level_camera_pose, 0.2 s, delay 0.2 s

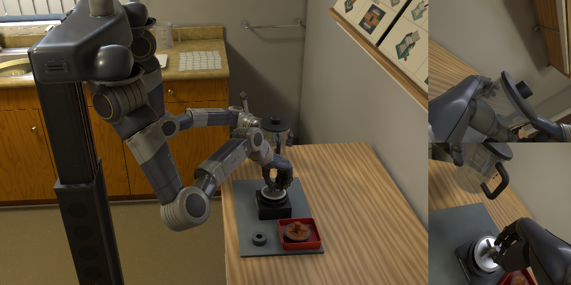R 157 818 1146, 0 100 0, 84 0 54, 6, tips 14 35 124, 21 62 125, 4 52 124, -13 51 122, -28 53 109. L 180 752 1324, 6 0 -100, -100 0 -6, 90, tips 15 8 124, 20 -101 125, 3 -93 126, -13 -95 121, -29 -105 102. Base. Camera 929, -2 50 87, 100 4 0
R539704537500600500584500554006t500500500i500500500m500500500r500500500l500500500 L545688581506500400400500494090t500500500i500500500m500500500r500500500l500500500 B500500500

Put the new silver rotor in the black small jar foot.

R539706536500600500584500554000t501507497i500493498r500501500 L545688581506500400400500494076t501486503i500508502m501509500
